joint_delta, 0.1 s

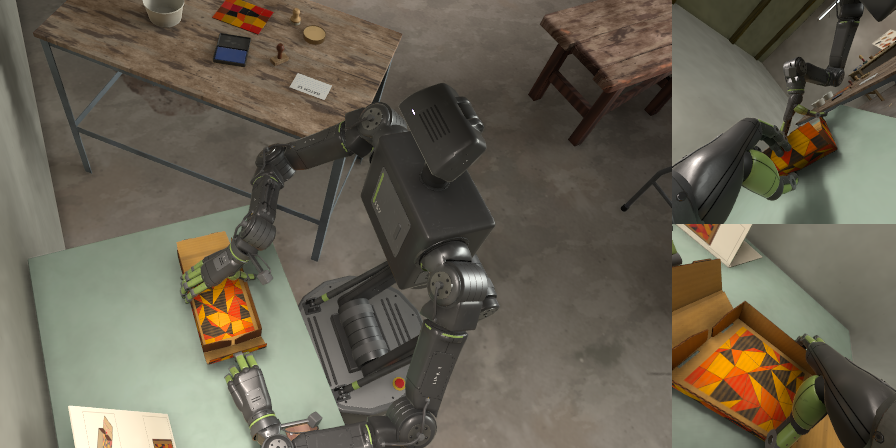R joints 46 20 -58 107 22 -93 57, 480 -33 32, -4 1 -100, 100 8 -4, 96, tips 14 -37 105, 21 132 105, 4 134 107, -12 132 103, -31 125 83. L joints 27 40 -21 77 125 -76 -85, 474 185 63, 9 -70 -71, -9 70 -71, 32, tips 15 -23 124, 24 -70 125, 6 -70 125, -10 -40 66, -22 -39 59. Torso joints 382. Base. Camera 601 602 1371, -29 -47 -83, -94 32 15

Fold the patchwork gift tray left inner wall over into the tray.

R489504491499485512505500t500502501i499491506m500497501r500499501l500500500 L500478479525478538514501t500500500i500500500m500500500r500500500l500500500 B500500500
